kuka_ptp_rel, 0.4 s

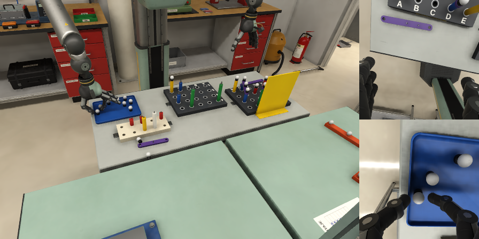R joints 87 79 -123 95 -52 0 13, 390 -513 883, 1 7 -100, -3 100 7, 26, tips 0 -22 145, 23 103 129, 0 21 146, -23 103 129. L joints 118 61 -130 125 -70 2 -120, 415 317 1053, 0 0 -100, 0 -100 0, 126, tips 0 76 145, 23 -74 147, 0 -74 147, -23 -74 147. Torso joints 871. Base. Camera 1276 -611 1540, -64 40 -65, 50 87 4

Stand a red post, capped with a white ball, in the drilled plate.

R: PTP_REL {A1 -0.24, A2 -0.16, A3 -0.05, A4 -0.12, A5 0.28, A6 0.00, A7 0.04}
R: GRIP(0.0)
R: SET_thumb({thumb_x 0.0, thumb_y 0.8, thumb_z -0.9})
R: SET_index({index_x 0.0, index_y -0.4, index_z 1.4})
R: SET_middle({middle_x 0.0, middle_y -3.2, middle_z -1.2})
R: SET_ring({ring_x 0.0, ring_y -0.7, ring_z -0.3})
